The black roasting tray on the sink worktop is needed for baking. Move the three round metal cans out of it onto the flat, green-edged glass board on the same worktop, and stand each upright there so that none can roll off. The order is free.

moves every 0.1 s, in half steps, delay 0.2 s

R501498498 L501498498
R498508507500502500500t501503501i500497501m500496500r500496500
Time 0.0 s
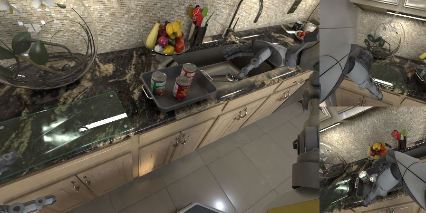C550 R571574364421561494492500600104t509490633i525612635m507613635r489613631e675603355 L443590272532565569582518445103t509510633i525388635m506387635r489387631e477605153

R489522521502504500500t501505501i500495501m500495500r500495500
R483538537502508501500i500496500m500495500r500495500
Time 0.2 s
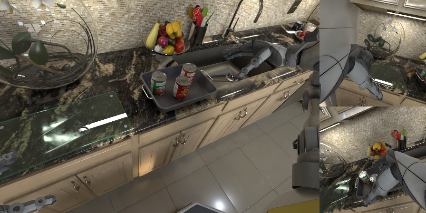C550 R571575365421561494493500600104t509490633i525612635m507612635r489612631e675603355 L443590272532565569582518445103t509510633i525388635m506387635r489387631e477605153

R477550547504512501500i500497500
R476560552504516501500t500508501i500498501m500497500
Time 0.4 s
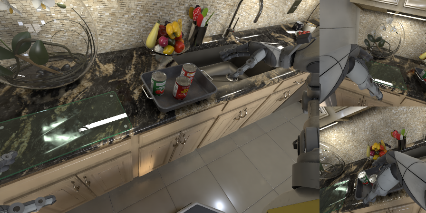C550 R568579369421561497495499600097t509495634i525607636m507608635r489608631e675606354 L443590272532565569582518445103t509510633i525388635m506387635r489387631e477605153

R476566552506520500500t500500499i500499500m500499500
R478568549506522500500t500505501i500497500m500498500
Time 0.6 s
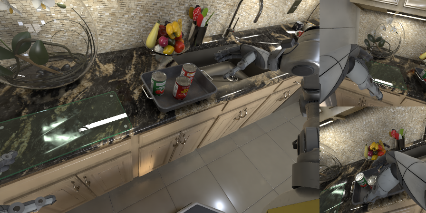C550 R565586375420561502501498600094t510496634i525607636m506607635r489607631e675609353 L443590272532565569582518445103t509510633i525388635m506387635r489387631e477605153

R477570545506522500500t500511501i500492500m500496500
R478572543506520500500t500497499i500502499m500501500
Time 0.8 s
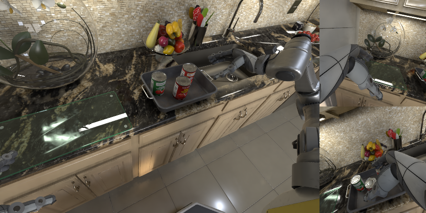C550 R563594382421560509508496600091t510498634i525605636m506606635r489607631e674612353 L443590272532565569582518445103t509510633i525388635m506387635r489387631e477605153

R481570538506516500500t499494499
R485560531504514499500
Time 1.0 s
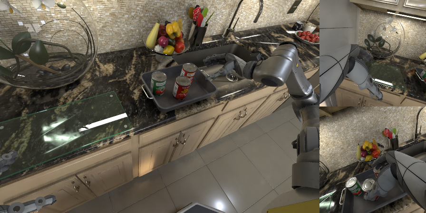C550 R560602387421560516515494599082t511504635i525601636m506604635r489607631e672616352 L443590272532565569582518445103t509510633i525388635m506387635r489387631e477605153

R489550523502510500500
R495532514502506500500
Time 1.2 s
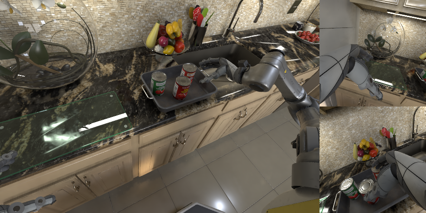C550 R558609391422560520520492598094t510496634i525606635m506606635r489607631e671619351 L443591272532565569582518445103t509510633i525388635m506387635r489387631e477605153

R499512504
hold
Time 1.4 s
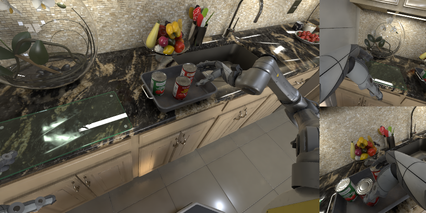C550 R557613393423560522522492597095t510495634i525607635m506607635r489607631e670621351 L443591272532565569582518445103t509510633i525388635m506387635r489387631e477605153

hold
hold
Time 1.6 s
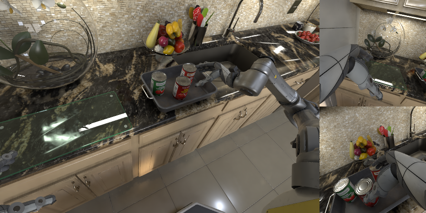C550 R557613393423560523522492597095t510495634i525607635m506607635r489607631e670622351 L443590272532565569582518445103t509510633i525388635m506387635r489387631e477605153

hold
hold
R503494495
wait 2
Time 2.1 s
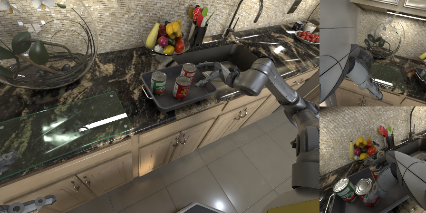C550 R557613393423560523522492597095t510495634i525607635m506607635r489607631e670621351 L443591272532565569582518445103t509510633i525388635m506387635r489387631e477605153

R500502498
R490520501
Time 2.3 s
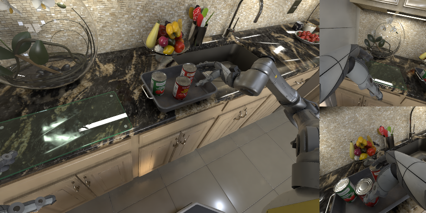C550 R557613393423560523522492597095t510495634i525607635m506607635r489607631e670621351 L443590272532565569582518445103t509510633i525388635m506387635r489387631e477605153

R477538506
R465550509
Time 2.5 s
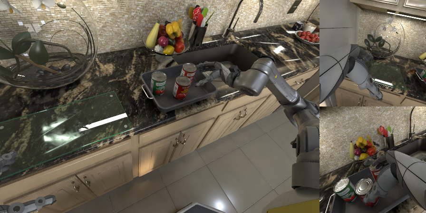C550 R557614393423560523522491597095t510495634i525607635m506607635r489607631e669622351 L443590272532565569582518445103t509510633i525388635m506387635r489387631e477605153

R461556510i500497500m500498500r500498500
R463550508t501504500i500494500m500495500r500495500
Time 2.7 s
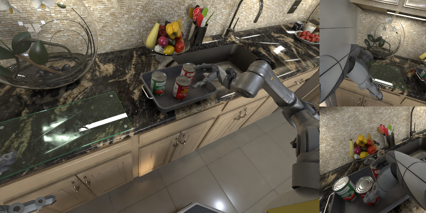C550 R553619394423560523522492597095t510495634i525607635m506607635r489607631e666625351 L443590272532565569582518445103t509510633i525388635m506387635r489387631e477605153

R469540506t501507500i500494500r500495500
R476530504t501503500i500495500m500495500r500495500
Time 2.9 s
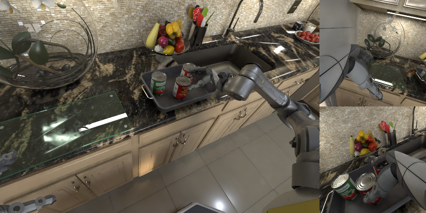C550 R549625396423560523522492597094t510496634i525605635m506606635r489606631e663629352 L443591272532565569582518445103t509510633i525388635m506387635r489387631e477605153

R484522502t500503499m500496500r500496500
R492510500t500499500m500499500r500497500
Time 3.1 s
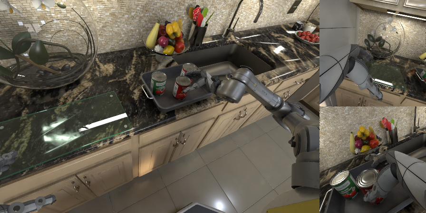C550 R545629397423560523522492597085t510501634i525601635m506602635r489603631e661631352 L443591272532565569582518445103t509510633i525388635m506387635r489387631e477605153

Rt500509501i500494501m500498500
Rt500501500i500499500
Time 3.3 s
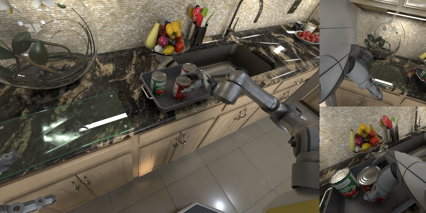C550 R544632397423560523522492597082t511501634i525599635m506600635r489600631e660632352 L443590272532565569582518445103t509510633i525388635m506387635r489387631e477605153

Rt500505500i500497500
Rt500511500i500494500m500496500r500494500
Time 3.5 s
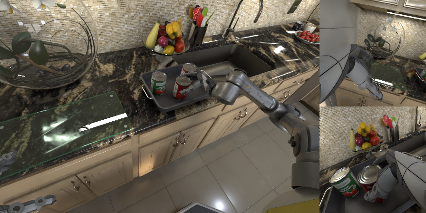C550 R544632397423560523522492597077t511504635i525596636m506599635r489599631e660632352 L443590272532565569582518445103t509510633i525388635m506387635r489387631e477605153

Rt501527498i499484499m500491499r500493500
Rt503540493i499476498m500487499r500494500
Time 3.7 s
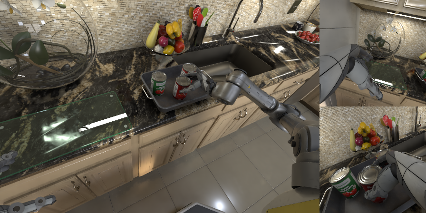C550 R544632397423560523522492597075t511506634i525596635m506598635r489599631e660632352 L443590272532565569582518445103t509510633i525388635m506387635r489387631e477605153

Rt502539493i499476498r500497500
Rt503541491i498473496m500486498r500497500
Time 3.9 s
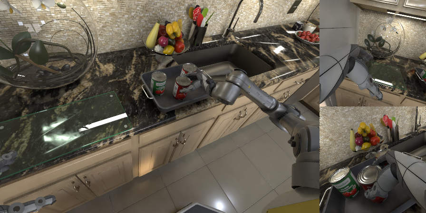C550 R544632397423560523522492597069t512509635i525594635m506595635r489593631e660632352 L443591272532565569582518445103t509510633i525388635m506387635r489387631e477605153

Rt503540491i498472496r500495500
Rt503540491r500494500
Rt503541491
Rt503541491r500495500
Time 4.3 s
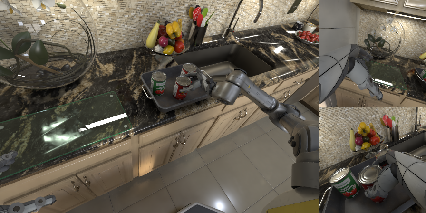C550 R544632397423560523522492597068t512510634i525593635m507594635r489591631e660632352 L443590272532565569582518445103t509510633i525388635m506387635r489387631e477605153

Rt503541491
R501494498t502540492i498474497
R501474498500500502500t502540492
R501448496t502539492i498475497m500488499
R496420491500498500500t502538492
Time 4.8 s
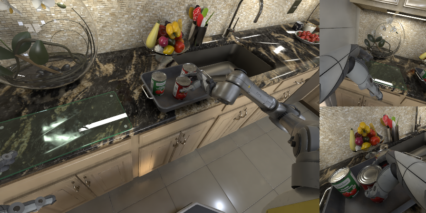C550 R544631397423560523522492597068t512509634i525593635m506594635r489590632e659631353 L443591272532565569582518445103t509510633i525388635m506387635r489387631e477605153

R487404483500496500500t502538493i499476497
R468408465502492500500t502538493
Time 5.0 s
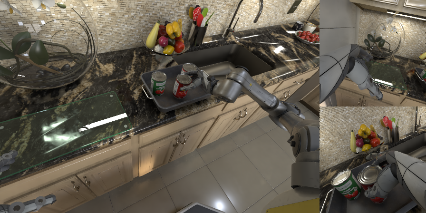C550 R544625397423559523522492597068t512509634i525593635m506594635r489590632e658627357 L443591272532565569582518445103t509510633i525388635m506387635r489387631e477605153

R450424449502488500500t502537493i499477497m500489498
R432452437500484500500t501536493e421474553
